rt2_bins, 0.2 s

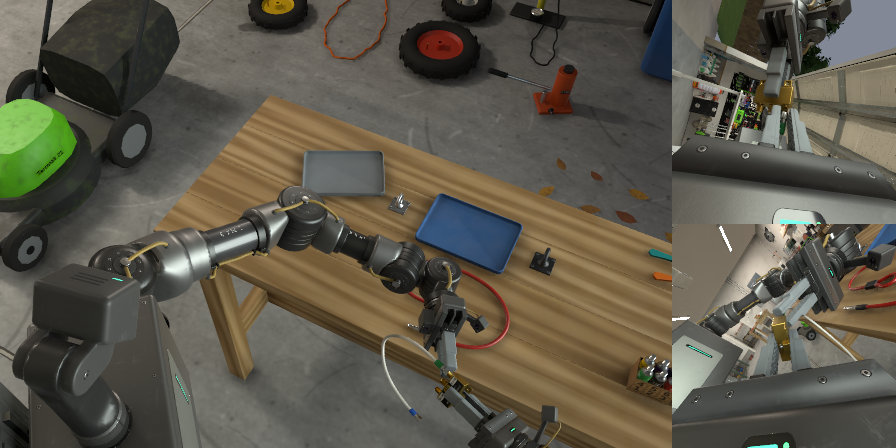R 563 6 969, -42 91 0, 70 32 -64, 16. L 567 51 980, -33 -92 22, 28 12 95, 12. Camera 249 -362 2046, 17 58 -80, 96 -29 -1

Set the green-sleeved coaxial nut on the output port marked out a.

0 128 128 128 128 128 128 255 128 128 128 128 128 128 255
